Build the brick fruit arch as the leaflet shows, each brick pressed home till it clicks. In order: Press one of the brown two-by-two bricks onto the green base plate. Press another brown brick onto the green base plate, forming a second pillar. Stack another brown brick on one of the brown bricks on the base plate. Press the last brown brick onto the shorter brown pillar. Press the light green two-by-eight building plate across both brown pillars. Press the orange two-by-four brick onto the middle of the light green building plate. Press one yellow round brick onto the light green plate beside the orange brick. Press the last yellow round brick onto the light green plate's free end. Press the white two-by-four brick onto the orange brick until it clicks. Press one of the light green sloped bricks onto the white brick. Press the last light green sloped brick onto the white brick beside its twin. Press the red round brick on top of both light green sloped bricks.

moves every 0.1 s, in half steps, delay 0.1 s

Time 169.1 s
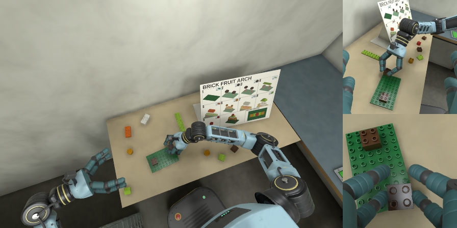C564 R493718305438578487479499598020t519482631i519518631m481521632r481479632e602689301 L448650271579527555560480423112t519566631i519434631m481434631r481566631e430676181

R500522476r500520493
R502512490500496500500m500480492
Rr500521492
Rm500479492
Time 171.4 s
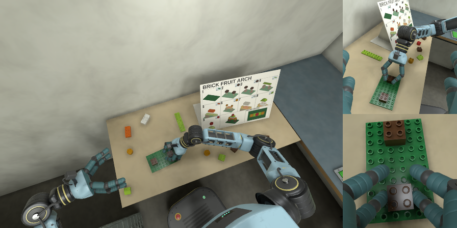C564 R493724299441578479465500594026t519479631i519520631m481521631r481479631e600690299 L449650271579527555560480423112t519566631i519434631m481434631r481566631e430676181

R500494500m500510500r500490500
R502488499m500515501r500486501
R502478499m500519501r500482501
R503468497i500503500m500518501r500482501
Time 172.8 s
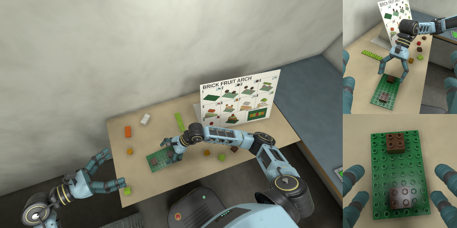C564 R492717299441578478465500594080t519452631i519548631m481547631r481452631e599688301 L448650271579527555560480423112t519566631i519434631m481434631r481566631e430676181

R502458499e497464500 L503458497e500462503
R503442497e497450503 L503440497e498448504
R502438499e497446503 L503436497e498444507
R502440499e498446501 L503440500e500444506
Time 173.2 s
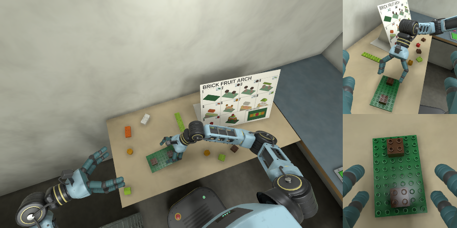C564 R492711299441578478465500594080t519452631i519548631m481547631r481452631e599684301 L448644271579527555560480423112t519566631i519434631m481434631r481566631e430671181

R502444499e497446500 L503444500e500446503
R502444499e497446500 L502444499e500446503
R502446499e500446500 L502446499e501446502
R502444499e498444501 L503444497e500446503
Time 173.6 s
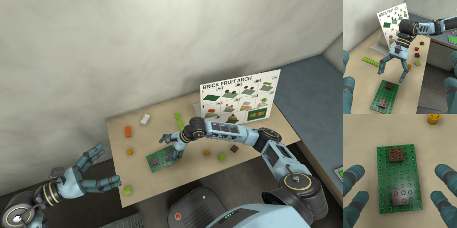C564 R492701299441578478466500594080t519452631i519548631m481547631r481452631e599675302 L448635271579527555560480423112t519566631i519434631m481434631r481566631e429661181

R503448500e500446500 L504448499e501448502
R503460500e500450497 L504458499e503452497
R503476500
L502490499
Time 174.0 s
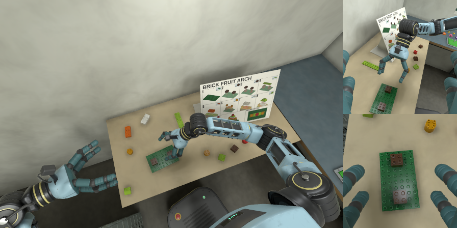C564 R492693300441578478465500594080t519452631i519548631m481547631r481452631e599666302 L449626271579527555560480423112t519566631i519434631m481434631r481566631e429653181

hold
R502498499
hold
hold
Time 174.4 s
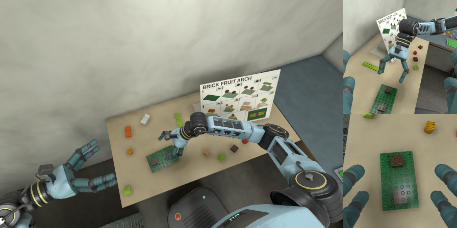C564 R492692300441578478465500594080t519452631i519548631m481547631r481452631e599664301 L448625271579527555560480423112t519566631i519434631m481434631r481566631e430651181

hold
Re490524479
Re480544462
Re471558445
R503500497500500500500e469556442
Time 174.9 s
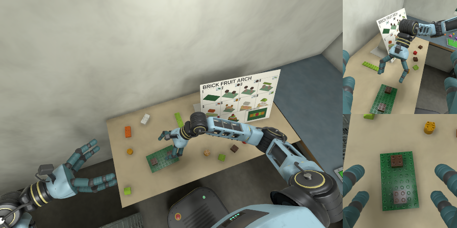C564 R492692300441578478465500594080t519452631i519548631m481547631r481452631e598667299 L448625271579527555560480423112t519566631i519434631m481434631r481566631e430651181

Re475540456
hold
hold
R503498500
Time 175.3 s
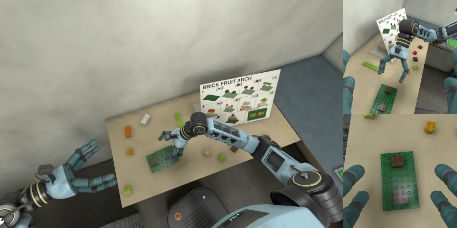C564 R492692299441578478465500594080t519452631i519548631m481547631r481452631e594674291 L448625271579527555560480423112t519566631i519434631m481434631r481566631e430651181

hold
hold
R517498504500504500500
R535498513500510500500
R563504525500524500500
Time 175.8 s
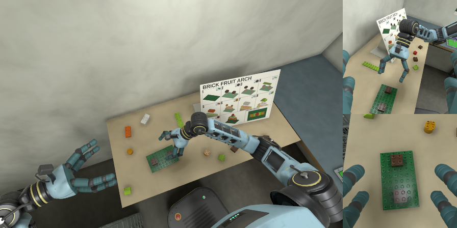C564 R494692300441578479467500594080t519452631i519548631m481547631r481452631e596674291 L448625271579527555560480423112t519566631i519434631m481434631r481566631e430651181

R587510533500536500500e587500472
R606518541502544499500e605496462
R614522544500548497500e610490456
R617524547500550497500e611480452
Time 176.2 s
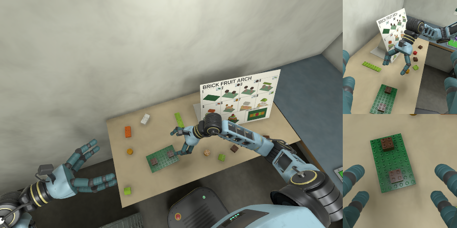C564 R507694306438578491485500599080t519452631i519548631m481547631r481452631e608674287 L448625271579527555560480422112t519566631i519434631m481434631r481566631e430651181

R618524549500552497500e606474448
R618524549500552497500e601468445
R620524547500552497500e591466440
R619524546500552497500e581466435
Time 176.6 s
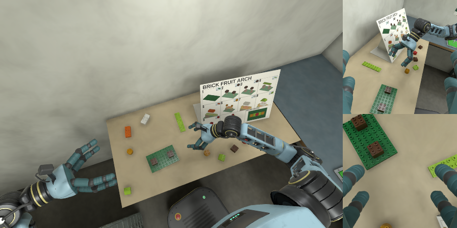C564 R526698314439579509514500599080t519452631i519548631m481548631r481452631e626670279 L448625271579527555560480423112t519566631i519434631m481434631r481566631e430651181

R620526544500552497500e571470429
R622526540500552497500e558474421
R624526536500552497500e548480411
R628524529500552497500e536484403
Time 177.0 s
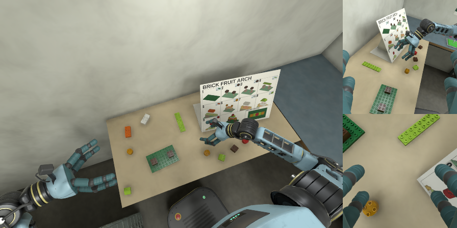C564 R545702322444579525542501591080t519452631i519548631m481548631r481452631e638665268 L449625271579527555560480423112t519566631i519434631m481434631r481566631e430651181

R630524522500552497500
R632524513499554496500
R631524506499554496500
R632526500499554496500
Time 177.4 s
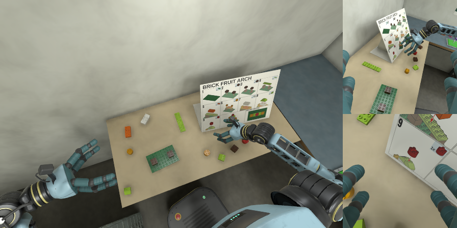C564 R566705326454580539566501575080t519452631i519548631m481548631r481452631e644662252 L449625271579527555560480423112t519566631i519434631m481434631r481566631e430651181

R632524497500554497500
R634524496499554498500
R635524494499554498500e466506405
R634524493497554497500e451518413
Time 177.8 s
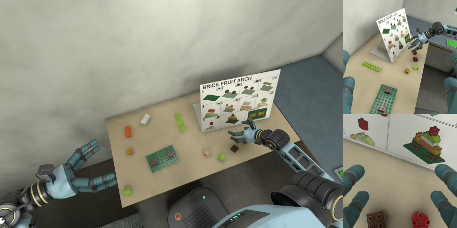C564 R587709327468580550585501553080t519452631i519548631m481548631r481452631e644660235 L449625271579527555560480423112t519566631i519434631m481434631r481566631e430651181

R634526493497554497500e449520425
R633526491497554497500e444524438
R633526491499552498500e440528452
R630526491499552498500e446528465
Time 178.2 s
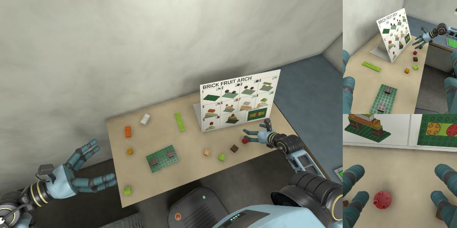C564 R609713326485581556597500526080t519452631i519548631m481548631r481452631e637662222 L448625271579527555560480423112t519566631i519434631m481434631r481566631e430651181

R620526492497548500500
R597528493497540500500
R569528494499530498500
R539520496
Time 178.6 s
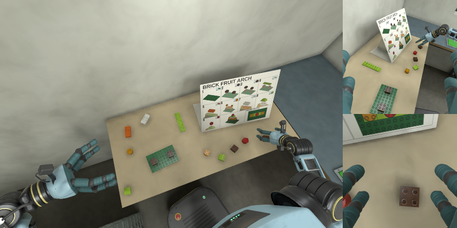C564 R628717326499582557600501501080t519452631i519548631m481548631r481452631e631666218 L449625271579527555560480423112t519566631i519434631m481434631r481566631e430651181

R519512497
R507504496500504500500
hold
hold
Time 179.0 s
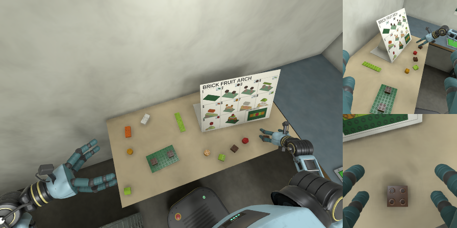C564 R631719325503582557600500496080t519452631i519548631m481548631r481452631e629667218 L448625271579527555560480423112t519566631i519434631m481434631r481566631e430651181

hold
R500500500
R500502500t500506500i500494500m500493500r500505500
R496518501t500513500i500488500m500487500r500512500
R494536502i500488500
R496542501t500512500i500488500m500488500r500511500
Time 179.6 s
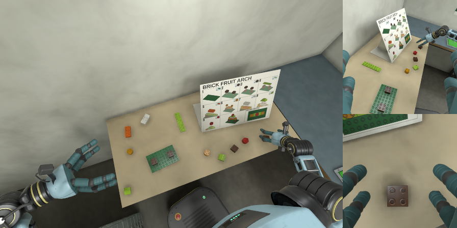C564 R631720326503582557600500495071t519457631i519544631m481543631r481455631e629667218 L449625271579527555560480423112t519566631i519434631m481434631r481566631e430651181

R497534500t500512500i500488500m500488500r500512500
R500520497t500512500i500488500m500488500r500512500
Rt500512500i500488500m500488500r500512500
Rt500507500i500488500m500489500r500512500
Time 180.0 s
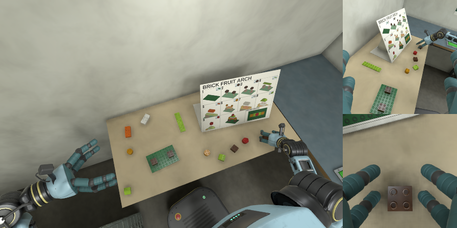C564 R630725326503582557600500495042t519472631i519530631m481529631r481469631e627669219 L449625271579527555560480423112t519566631i519434631m481434631r481566631e430651181

Rt500505500i500494500m500495500r500506500
Rt500504500i500495500m500495500r500506500
R502498499t500504499i500494498m500493498r500508498
R500484500t500509497i500486495m500484495r500516495
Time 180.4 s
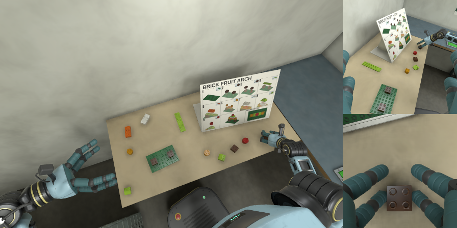C564 R630726326503582557600500495024t519480631i519520631m481522631r481477632e627669219 L448625271579527555560480423112t519566631i519434631m481434631r481566631e430651181

R496466498t500511495i500482492m500479491r500522491
R475452495500492500500t500507497i500488495m500482493r500518493
R451450492500480500500t500494503i500508504m500497500r500504500
R423458487500468500500i500513506r500504500
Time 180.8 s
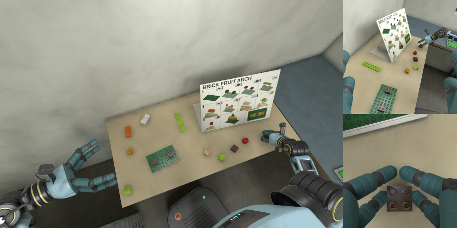C564 R629722326502582557600500496000t519490627i519505626m481520631r481478631e628668218 L449625271579527555560480423112t519566631i519434631m481434631r481566631e430651181

R403472483500458500500i500512505m500496500r500506499e515482493
R394484481500454500500r500507499
R388490480500450500500m500494499r500508498
R385494480498450501500m500493498
